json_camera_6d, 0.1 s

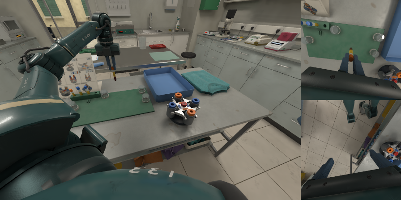R 351 60 166, 0 76 65, -82 -37 43, 110. L -217 -186 575, -2 76 65, 99 -8 12, 14. Base. Head 35 41. Camera 487, 0 -76 -66
{"right": {"position": [0.351, 0.060, 0.166], "rotation": [-0.573, 0.537, -0.620, -0.820, -0.375, 0.433], "gripper": 0.110}, "left": {"position": [-0.217, -0.186, 0.575], "rotation": [-0.142, -0.649, 0.747, 0.990, -0.078, 0.120], "gripper": 0.014}, "base": [0.000, 0.000, 0.000], "head": [0.610, 0.714]}

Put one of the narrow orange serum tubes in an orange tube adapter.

{"right": {"position": [0.351, 0.060, 0.166], "rotation": [-0.573, 0.537, -0.620, -0.820, -0.375, 0.433], "gripper": 0.110}, "left": {"position": [-0.164, -0.184, 0.563], "rotation": [-0.141, -0.648, 0.749, 0.990, -0.085, 0.113], "gripper": 0.000}, "base": [0.000, 0.000, 0.000], "head": [0.609, 0.714]}
